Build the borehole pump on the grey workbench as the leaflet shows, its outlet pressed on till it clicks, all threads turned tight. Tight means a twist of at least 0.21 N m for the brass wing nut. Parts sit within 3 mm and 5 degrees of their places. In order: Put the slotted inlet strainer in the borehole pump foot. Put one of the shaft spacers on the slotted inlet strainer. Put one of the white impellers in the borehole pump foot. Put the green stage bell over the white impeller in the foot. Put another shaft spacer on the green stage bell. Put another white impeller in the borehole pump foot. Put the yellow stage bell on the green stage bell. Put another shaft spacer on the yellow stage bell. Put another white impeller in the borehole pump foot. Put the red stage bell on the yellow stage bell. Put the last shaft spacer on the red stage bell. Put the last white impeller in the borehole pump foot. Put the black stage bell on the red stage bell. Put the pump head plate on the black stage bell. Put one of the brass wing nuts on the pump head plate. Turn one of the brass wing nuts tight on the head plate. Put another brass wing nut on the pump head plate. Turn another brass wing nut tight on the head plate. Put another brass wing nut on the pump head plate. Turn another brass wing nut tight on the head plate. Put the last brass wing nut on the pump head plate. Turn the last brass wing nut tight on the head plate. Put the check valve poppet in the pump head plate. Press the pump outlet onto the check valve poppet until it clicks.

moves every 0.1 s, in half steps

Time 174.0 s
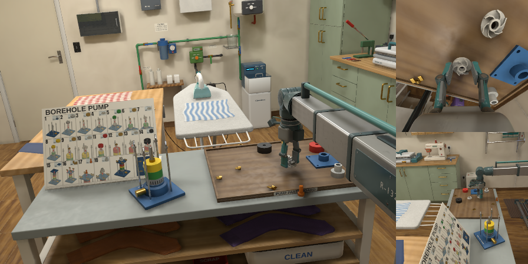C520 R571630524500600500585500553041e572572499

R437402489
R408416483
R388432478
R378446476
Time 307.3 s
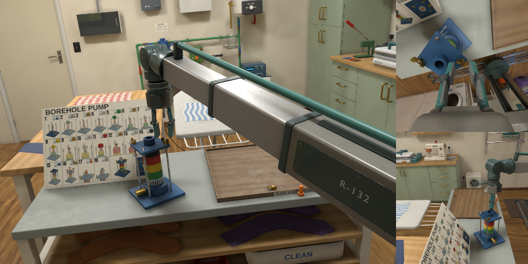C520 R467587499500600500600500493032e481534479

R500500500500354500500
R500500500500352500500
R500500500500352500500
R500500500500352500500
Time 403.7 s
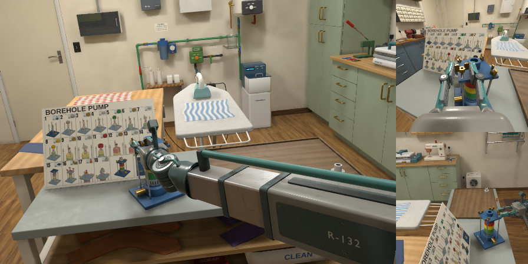C520 R452591487457500590590500543030e494588418

R500514500
R500514500
R500514500
R500510500
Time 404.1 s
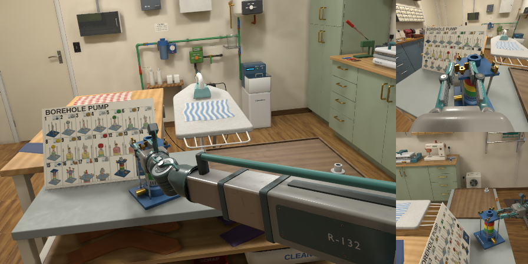C520 R452593487458500591591500542030e494590418

R500506500
R500504500500500500504
hold
hold
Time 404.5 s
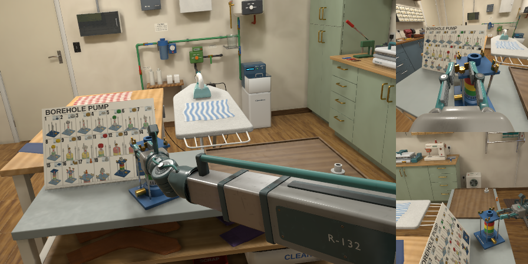C520 R452594487458500591591500542030e494590418

hold
hold
R500502500500500500510
R500502500500500498507
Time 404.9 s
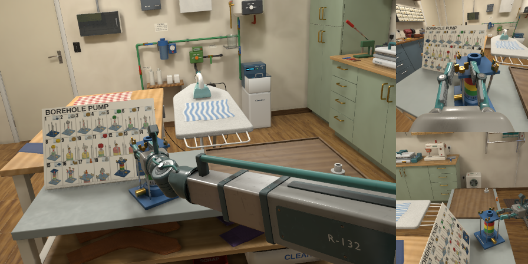C520 R452594487458500591591500542040e494590418

hold
hold
R500498502496500499500
R502496502487500495500
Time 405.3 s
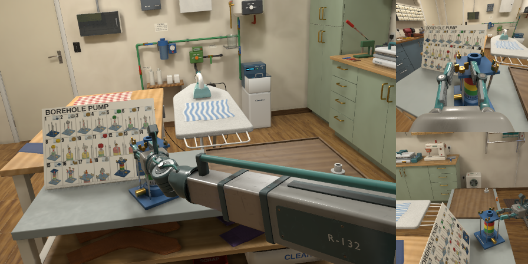C520 R452594487458501591591499542037e494590418

R502492500479500492500
R500490500474500486500
R500490498472500486500
R498490500470500486500
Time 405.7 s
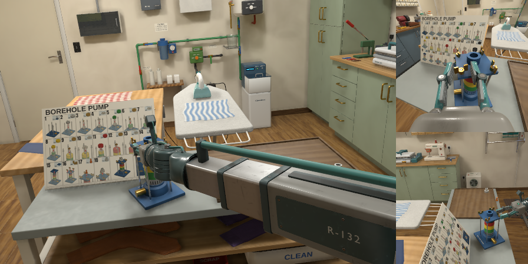C520 R453593488459517590591499542037e494582419

R498492500468500485500
R498490500461498482500
R498492500454498478500
R498490500444498474500
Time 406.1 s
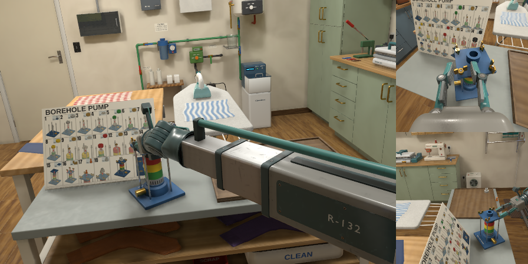C520 R453591488461537585591499542037e492570422

R496488499435498470500
R496486501427498466500
R494486501424498463500
R494486501424498463500
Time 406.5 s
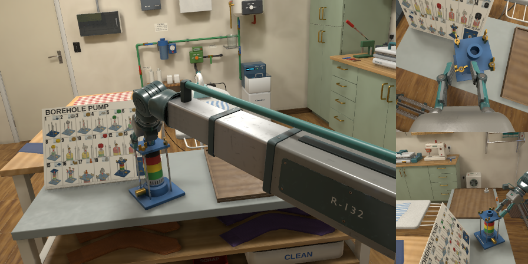C520 R452589488473576559590499543037e485551434

R495488503426500464500
R497490505429500467500
R497492505433500468500
R499494506439500471500
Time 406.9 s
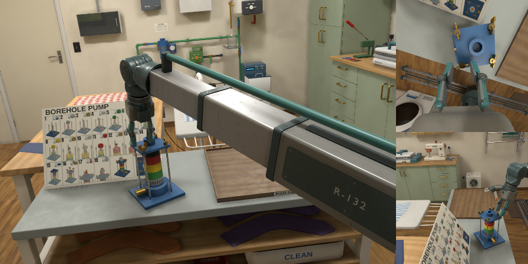C520 R452587489489597524590500544037e475538454

R499496506446500474500
R499498506457502479500
R499498504474502486500
R500500502487500493500
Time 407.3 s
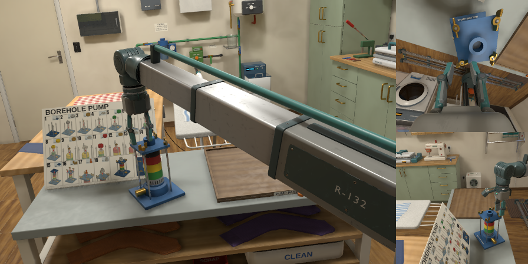C520 R451586489500600501590500543037e467534469

hold
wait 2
R500500500
hold
R500500500500492500494
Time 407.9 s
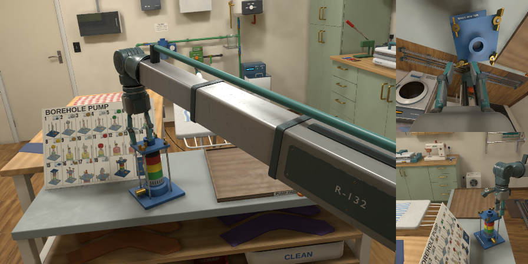C520 R451587489500600500590500544037e467534470

R500500500500472500500
R500500500500446500500
R500500500500418500500
R500500500500400500500
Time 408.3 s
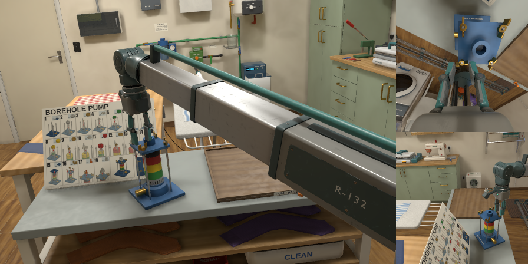C520 R451587489500600500576500565031e467534470

R500500500500390500500
R500500500500386500500
R500500500500384500500
R500502500500388500500
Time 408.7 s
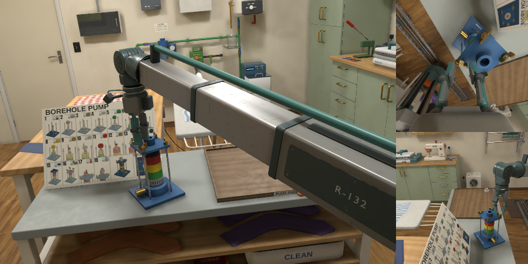C520 R451587489500600500522500597031e467534470

R500502500500402500500
R500506500500424500500
R500512500500456500500
R500516500500480500500
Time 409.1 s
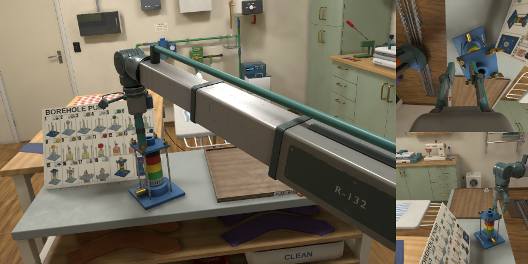C520 R451587489500600500475500597031e467535470

hold
R500506500
hold
hold
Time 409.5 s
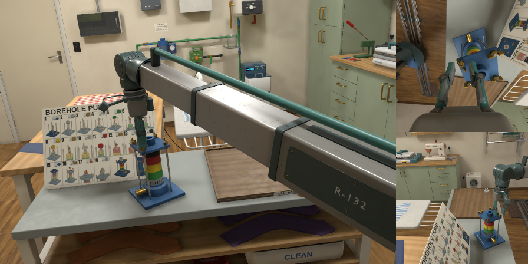C520 R451589489500600500473500596031e467536470

R500500500500522500477
R500500500500548500500
R500500500500588500500
R500500500500618500500
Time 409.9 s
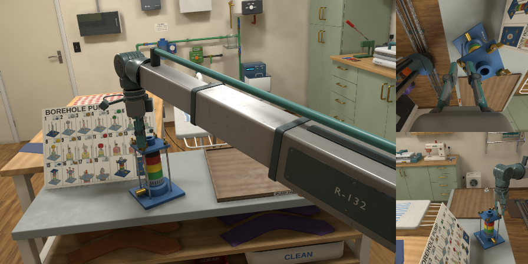C520 R451589489500600500503500600014e467536470

R502500502502640500500
R502500502500650500500
R502500500500652500500
R502500500500652500500
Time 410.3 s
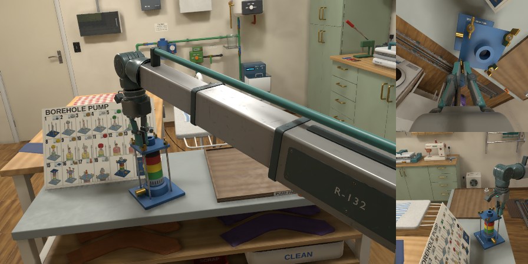C520 R451589489500600500577500564006e467536470

R502500500500652500500
R500500500500652500500
R500500500500652500500
R500500500500652500500
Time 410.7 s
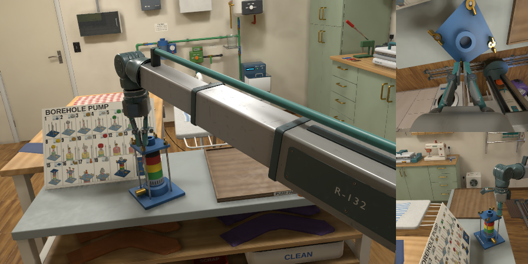C520 R452589489500600500599500483006e467537470

R500500500500652500500
R500500500500652500500
R500498500500652500500
R498498500500652500500
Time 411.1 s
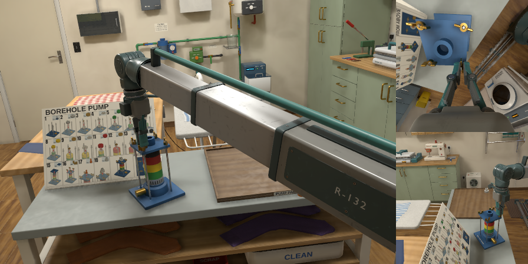C520 R452589489500600500551500414006e467537470

R498498502500652500500
R498500502500652500500
R498500502500652500500
R500500502500644500500
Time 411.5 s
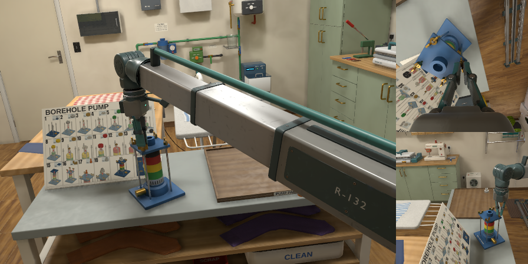C520 R452589489500600499477499403006e467536470

R500500502502604500500
R500500502502558500500
hold
hold
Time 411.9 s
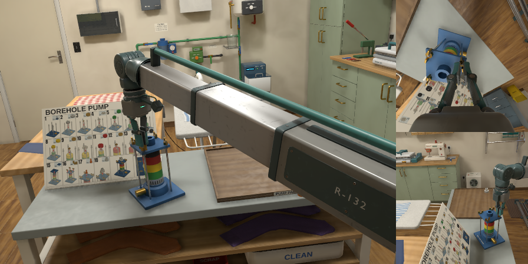C520 R451589489500600500436500423006e467536470

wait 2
R500496500500500500525
R500490500500496500500
R502486500500478500500
R502488500500452500500
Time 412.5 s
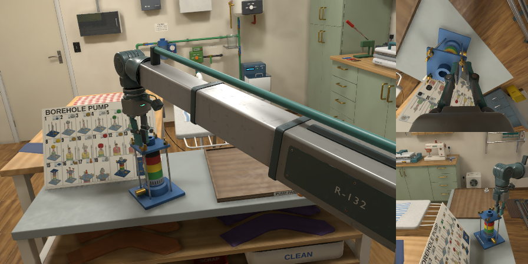C520 R451588489500600500439500421019e467535470

R500492500500416500500
R500496500500384500500
R500498500500364500500
R500500500500356500500
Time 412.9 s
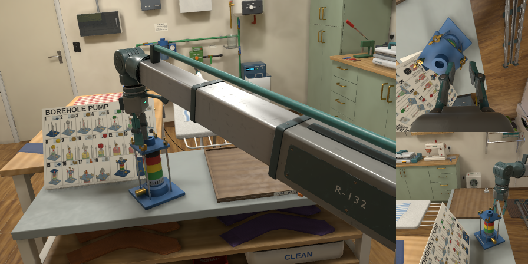C520 R452587489500600500481500402031e467534470

R500502500500354500500
R500502500500352500500
R500500500500352500500
R500500500500352500500
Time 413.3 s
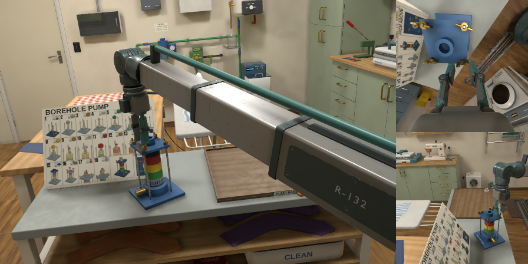C520 R452587489500600500568500427031e467534470

R500500500500352500500
R500500500500352500500
R500500500500352500500
R500500498500352500500
